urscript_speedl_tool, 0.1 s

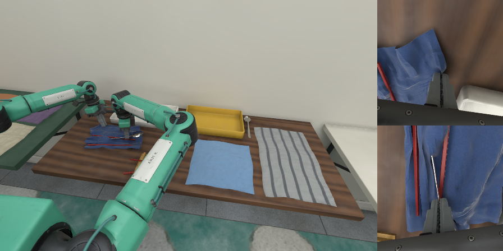R -287 662 742, -5 100 -2, -23 1 97, 2. L -441 673 844, 23 96 -14, 16 10 98, 2. Base. Camera 698, 2 62 78, 100 -4 0

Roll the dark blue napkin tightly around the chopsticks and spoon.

speedl(in_tool([-0.010, 0.003, -0.003, 0.00, 0.00, 0.00]), a=5) # right
rq_move(245) # right
speedl(in_tool([0.000, 0.000, 0.000, 0.00, 0.00, 0.00]), a=5) # left
rq_move(247) # left
set_base([0.000, 0.000, 0.00])
